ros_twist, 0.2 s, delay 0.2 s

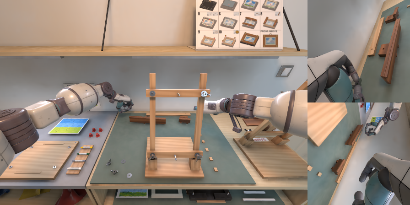R 825 -310 1046, 77 -34 -54, 36 93 -7, 14, tips 24 34 133, 26 83 135, 9 54 93. L 993 210 919, 10 1 -99, -65 75 -6, 2, tips 25 -42 133, 27 -73 135, 9 -55 82. Base. Head 0 30. Camera 217 0 1443, 87 0 -50, 0 -100 0

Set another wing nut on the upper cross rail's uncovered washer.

right_twist: {linear: {x: 0.000, y: 0.000, z: 0.000}, angular: {x: 0.00, y: 0.00, z: 0.00}}
right_gripper: {position: 0.015}
right_thumb: {thumb_x: 0.000, thumb_y: 0.000, thumb_z: 0.000}
right_index: {index_x: 0.000, index_y: 0.000, index_z: 0.000}
right_middle: {middle_x: 0.000, middle_y: 0.000, middle_z: 0.000}
left_twist: {linear: {x: -0.159, y: 0.036, z: 0.120}, angular: {x: 0.10, y: -0.39, z: -0.58}}
left_gripper: {position: 0.000}
left_thumb: {thumb_x: 0.000, thumb_y: 0.000, thumb_z: 0.000}
left_index: {index_x: 0.000, index_y: 0.000, index_z: 0.000}
left_middle: {middle_x: 0.000, middle_y: 0.000, middle_z: 0.000}
cmd_vel: {linear: {x: 0.000, y: 0.000}, angular: {z: 0.00}}
head: {pan: 0.00, tilt: 0.00}
